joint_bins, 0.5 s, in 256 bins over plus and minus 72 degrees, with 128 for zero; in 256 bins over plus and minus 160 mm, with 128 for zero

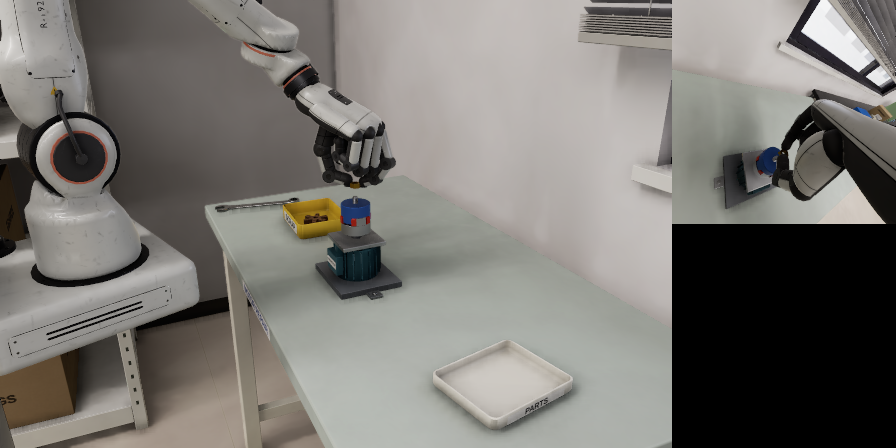R joints 2 -6 136 -65 46 83, 495 -119 980, 1 -2 -100, 53 -85 2, 2, tips 24 50 155, 26 82 157, 9 64 89, -14 61 79, -31 59 72. Torso joints 526. Camera -153 -892 1314, 57 73 -37, 78 -62 -4

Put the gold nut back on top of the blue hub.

128 129 130 126 125 131 0 128 128 128 128 128 128 128 128 128 128 128 128 128 128 128 128
